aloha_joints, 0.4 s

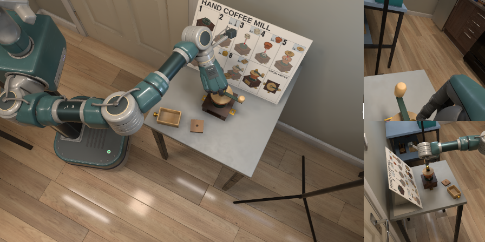R joints 103 3 -101 67 -112 98 -52, 667 40 199, 22 10 -97, 45 -89 1, 0, tips 14 43 125, 16 53 126, 6 44 68, -10 41 61, -22 40 55. Torso joints 628. Base. Camera 612 -425 1283, -6 28 -96, 99 15 -2
[1.803, 0.055, -1.765, 1.165, -1.950, 1.707, -0.902, 0.00, 0.014, 0.043, 0.125, 0.016, 0.053, 0.126, 0.006, 0.044, 0.068, -0.010, 0.041, 0.061, -0.022, 0.040, 0.055, 0.628, 0.000, 0.000, 0.000]

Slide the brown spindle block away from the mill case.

[1.770, 0.169, -1.790, 1.355, -1.941, 1.790, -0.668, 0.45, 0.015, 0.007, 0.124, 0.014, 0.088, 0.125, 0.006, 0.044, 0.073, -0.010, 0.041, 0.064, -0.021, 0.039, 0.059, 0.628, 0.000, 0.000, 0.000]
